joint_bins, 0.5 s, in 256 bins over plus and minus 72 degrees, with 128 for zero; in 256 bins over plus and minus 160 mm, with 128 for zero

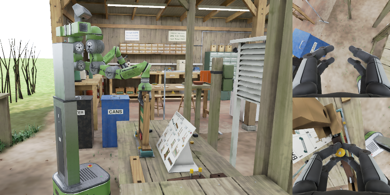R joints 74 9 59 38 130 133 -78, 219 -684 1030, -1 -1 -100, -71 71 -1, 0, tips 20 -6 146, 18 9 146, -18 8 147, -18 -5 147. L joints 5 5 70 52 139 114 -146, 670 264 1209, 56 12 -82, -14 -96 -23, 37, tips 18 27 147, 18 -26 146, -18 -26 146, -18 26 146. Torso joints 844. Base. Camera -765 -1966 1364, 60 78 -18, 79 -61 1

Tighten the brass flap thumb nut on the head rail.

131 129 127 127 129 127 126 0 128 147 113 128 102 104 128 101 105 128 155 102 128 127 128 128 128 128 128 74 128 128 128 128 128 128 128 128 128 128 128 128 128 128 128 128
